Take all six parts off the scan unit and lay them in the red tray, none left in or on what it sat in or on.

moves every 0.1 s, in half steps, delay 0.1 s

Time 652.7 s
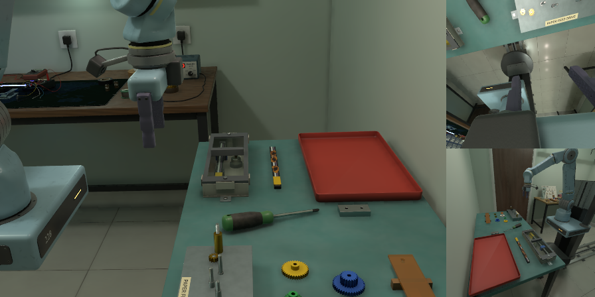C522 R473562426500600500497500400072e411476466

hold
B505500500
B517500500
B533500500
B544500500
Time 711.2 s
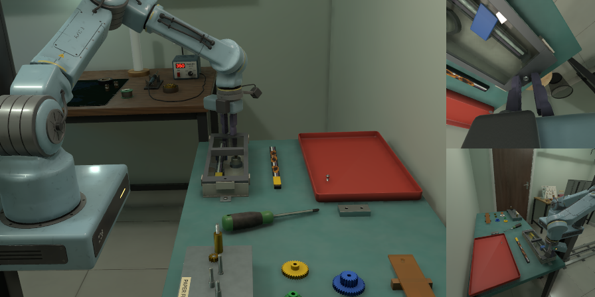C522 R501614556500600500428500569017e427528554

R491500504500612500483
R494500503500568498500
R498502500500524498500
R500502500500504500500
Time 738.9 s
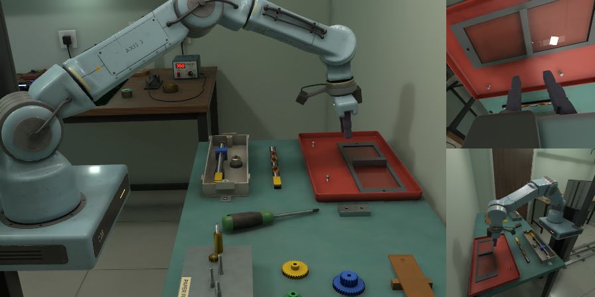C522 R566603523513599500496500400034e485527508

R384500531501500506500
R380500531499500506500
R380500531499500506500
R380500531499500506500
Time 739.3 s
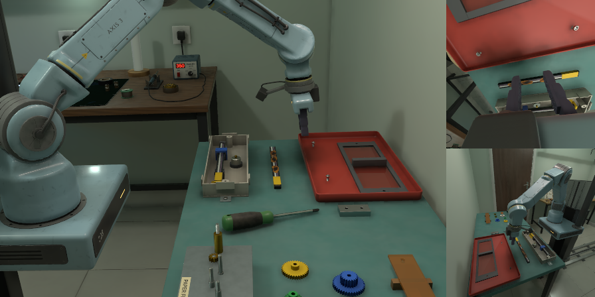C522 R541602529509600500496501400034e470511514

R380500533499500506500
R380500533499500506500e428458519
R380504531499500506500e430464518
R384514531501500506500e438472515
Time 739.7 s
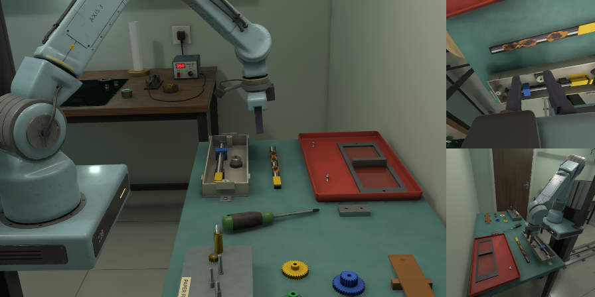C522 R515602536505600500496500400034e454500517

R399530528501500506500
R425550521499500506500
R453560512499500506500
R480554503
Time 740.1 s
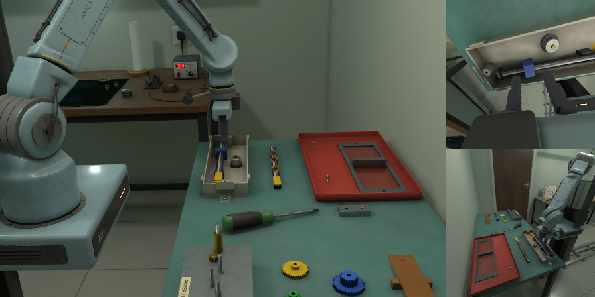C522 R495610541502600500496500400034e445497521

R496540501500500502500
R500524500
R500510500
hold
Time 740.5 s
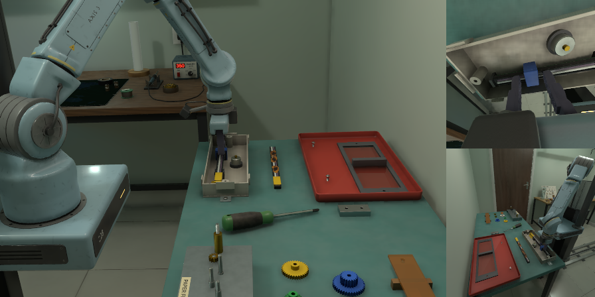C522 R494618541500600500496500400034e448501524

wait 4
R502498500
hold
hold
hold
R499500492
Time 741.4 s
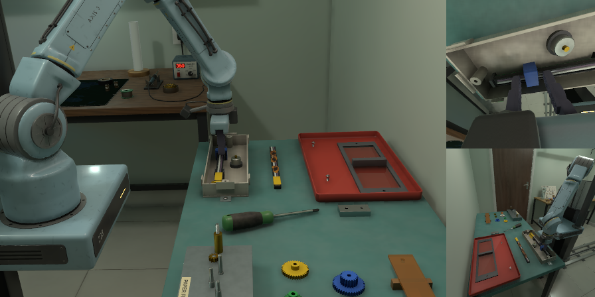C522 R494618541500600500496500400034e448501524

R500500486500500500466
hold
hold
hold
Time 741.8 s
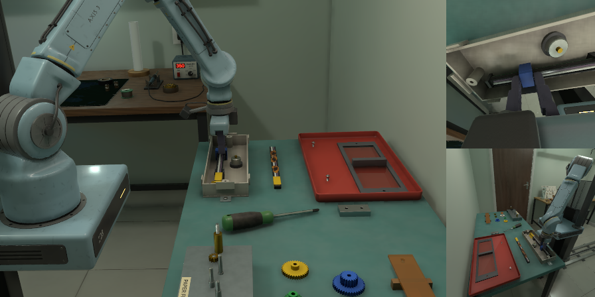C522 R494618540500600500496500400020e449501523

hold
hold
hold
hold
R500490500
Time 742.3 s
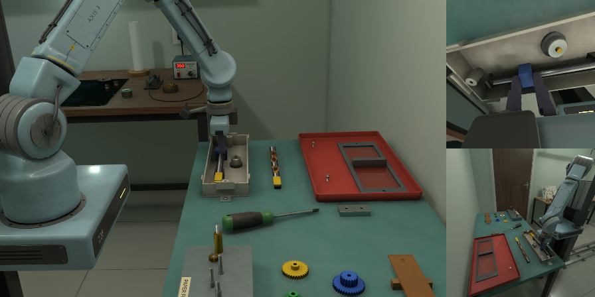C522 R494618539500600500496500400019e449501523

R500476500
R500458500
R504446501
R528442499
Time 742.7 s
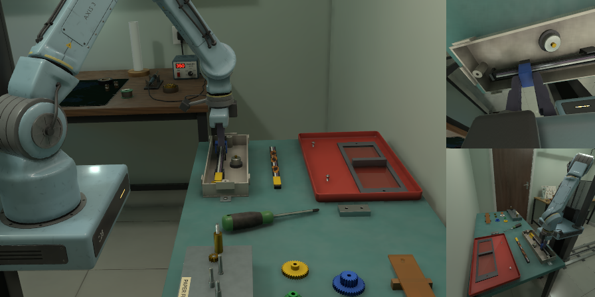C522 R494611540500600500496500400019e446498521

R559446500
R591466500
R614484500
R624498498
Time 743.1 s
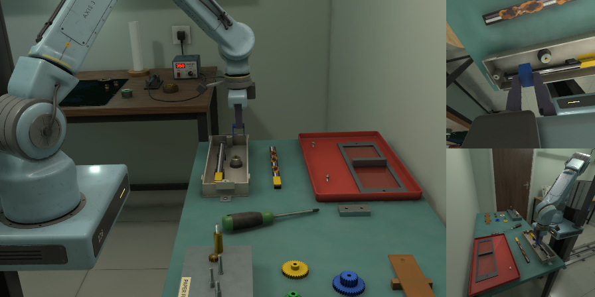C522 R509602540500600500496500400019e448497518

R622500499
R624502500
R624506500e579578500
R613518498e577586499
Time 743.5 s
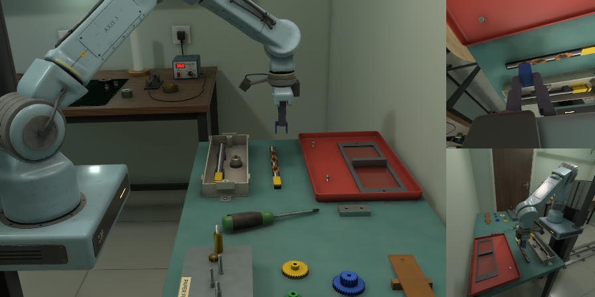C522 R536601540500600500496500400019e465510518

R595532499
R565544501
R533544502
R513528502
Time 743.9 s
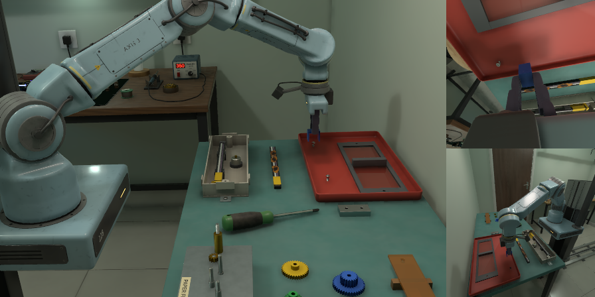C522 R554608539500600500496500400019e480527517

hold
R500500500
hold
R500504500
R500522500
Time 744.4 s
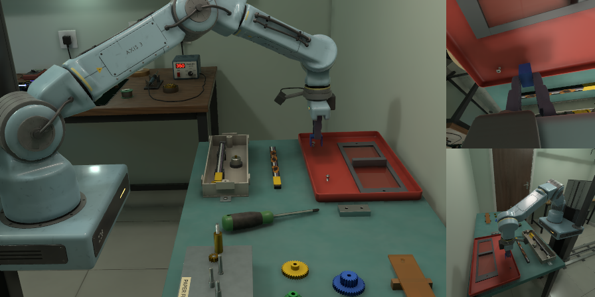C522 R555611539500600500496500400019e482531517

R500540500
R500536500
R500520500500498500510
R500506500
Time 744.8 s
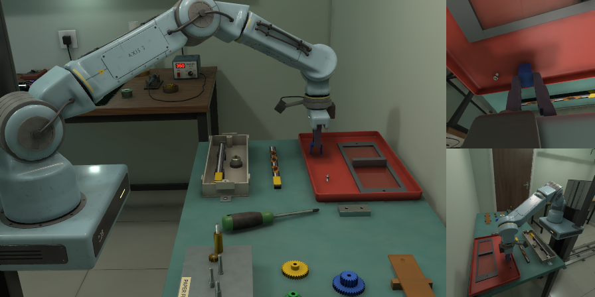C522 R555617539500600500496500400019e483534518

hold
hold
hold
hold
R500470502
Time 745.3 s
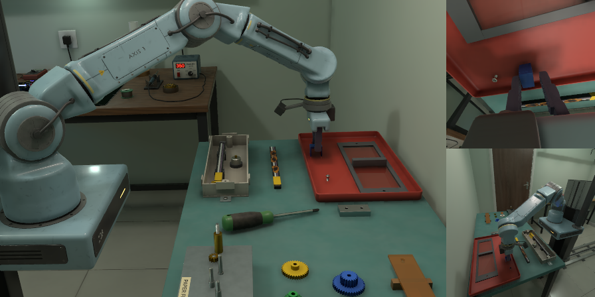C522 R555618540500600500497500400029e483534518

R494440503500500500509
R465426498
R431434490
R403456483
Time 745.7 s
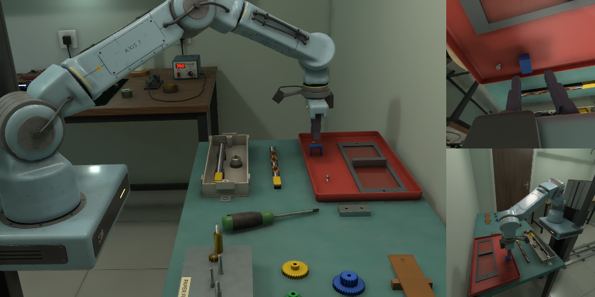C522 R552608539500600500497500400038e479526517

R391482479
R382498478e423424501
R378500477
R380512476
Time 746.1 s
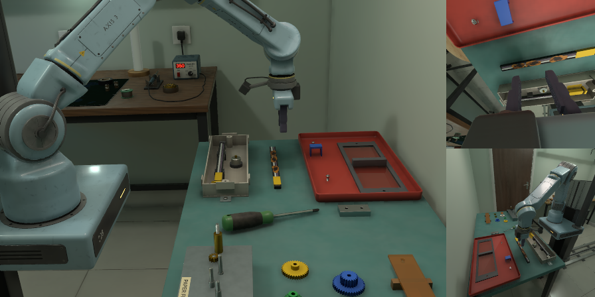C522 R529602535500600501497501400038e463507517

R384528478498502502500
R414552483
R450570491
R479568496500500500500
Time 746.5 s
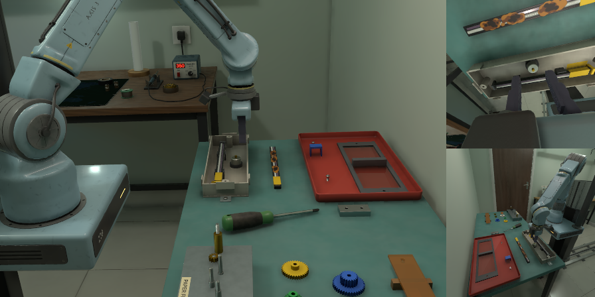C522 R506608531500600500496500400038e452498516

R494552499
R500532498
R502518500
hold
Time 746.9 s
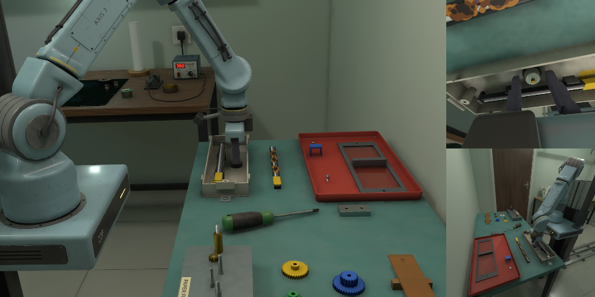C522 R503620530500600500496500400038e457503518

hold
R499500494
R500500488500500500462
R500500490
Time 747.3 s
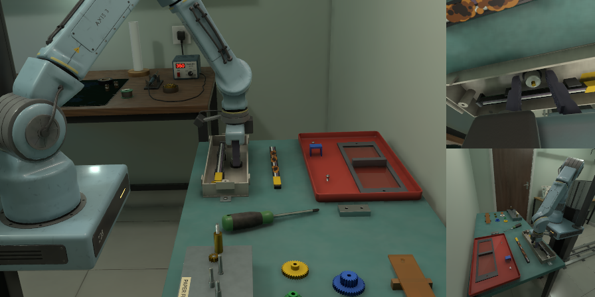C522 R503621530500600500496500400038e457503518

R499500496
hold
hold
hold
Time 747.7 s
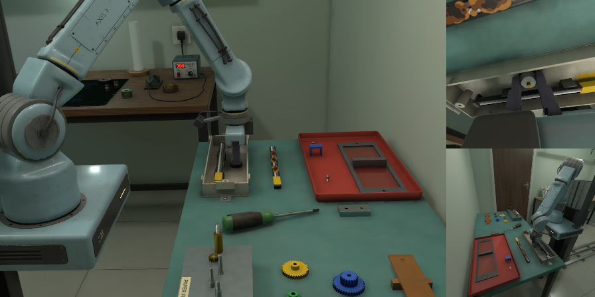C522 R503621528500600500496500400023e458503517

hold
hold
R500488500
R500474500
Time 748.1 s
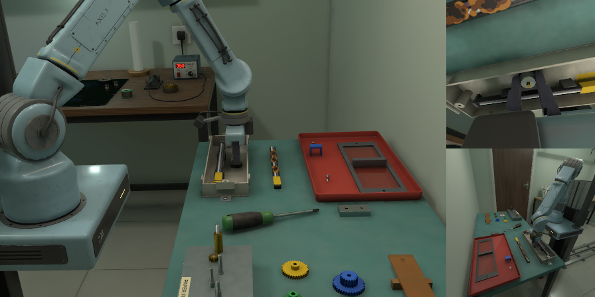C522 R503621528500600500496500400022e458503517

R500450500
R506436501
R535440500
R570450496
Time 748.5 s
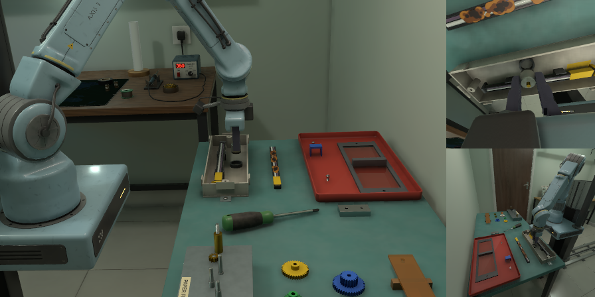C522 R504610528500600500496500400022e453498515

R603470494
R619488495e563548501
R627500494e574564503
R627504494
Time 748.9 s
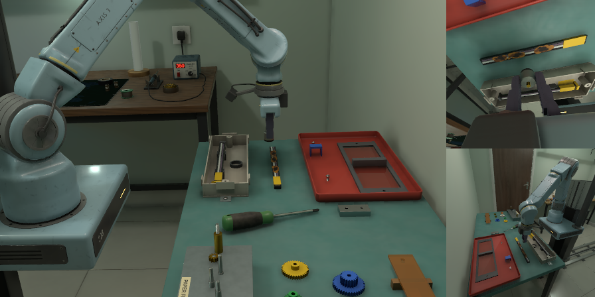C522 R527604528500600500496500400022e461503514

R621518495
R605532496
R571544498
R538546497
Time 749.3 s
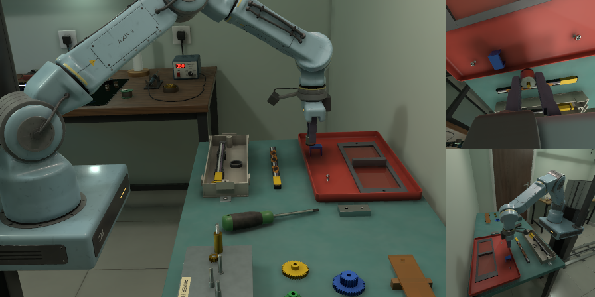C522 R551609526500600500496500400022e478519512

R514530502
hold
hold
hold
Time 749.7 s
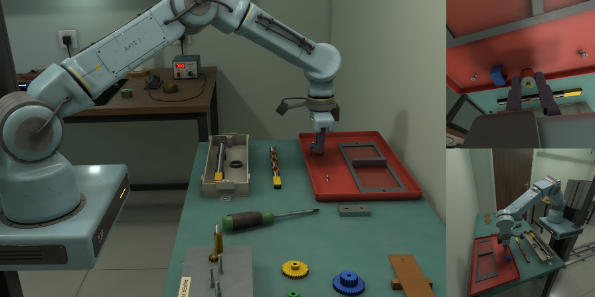C522 R554614526500600500496500400022e483526512

hold
hold
R500522500
R500542500
R500540500
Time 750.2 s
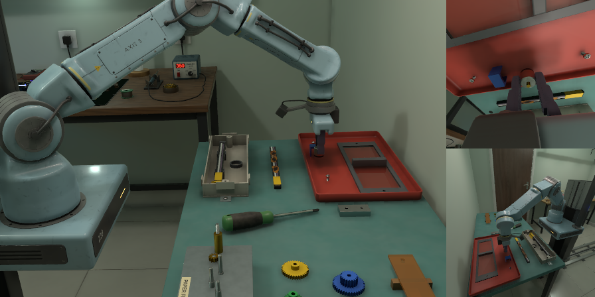C522 R554617526500600500496500400022e483527512

R500518500500498500511
hold
R500502500500500500500
hold
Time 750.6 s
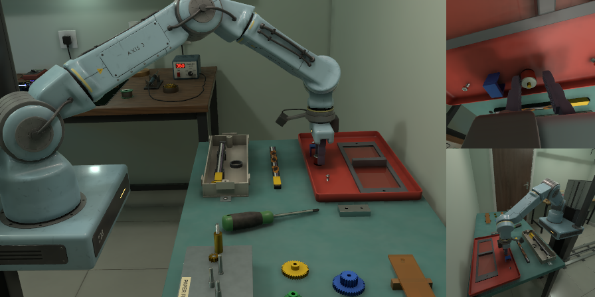C522 R554621526500600500497500400033e484530512

hold
hold
R500470502500494500500
R496440503500486500492
R472418501500464500500
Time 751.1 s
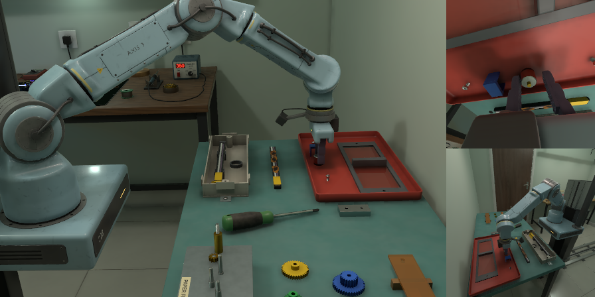C522 R554619527500600500498500400033e484529512

R443418500500444500500
R410442498500434500500
R388474495500432500500
R375494494498434502500
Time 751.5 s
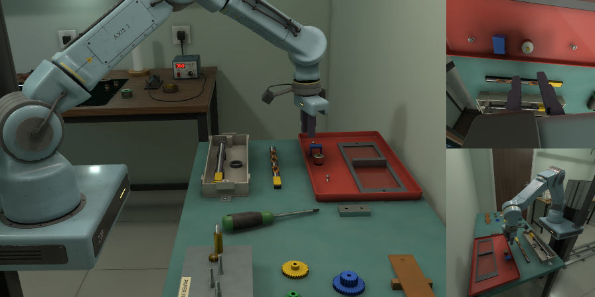C522 R543603526500600500534500406025e474511508

R373498494498434502500e435430479
R375500494500434500500e437438479
R375504494500434500500
R379514493500434502500
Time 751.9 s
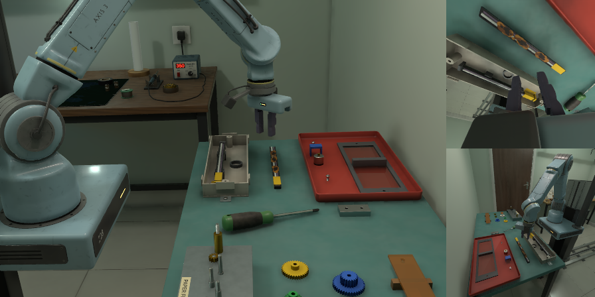C522 R515602525500600500576500434025e460495503

R389528493500434502500
R422544494500434500500
R453552498500438500500
R482538499498462502500
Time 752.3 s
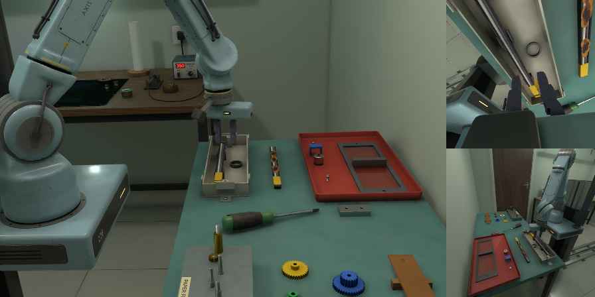C522 R493608523501600500598499479025e454489499

R496518499500486502500
R500504500500498500500
hold
hold
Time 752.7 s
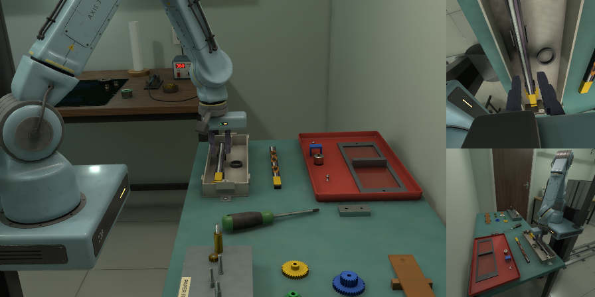C522 R490613523500600500600500497025e457492500

hold
R500522500
R500542500
R502536500
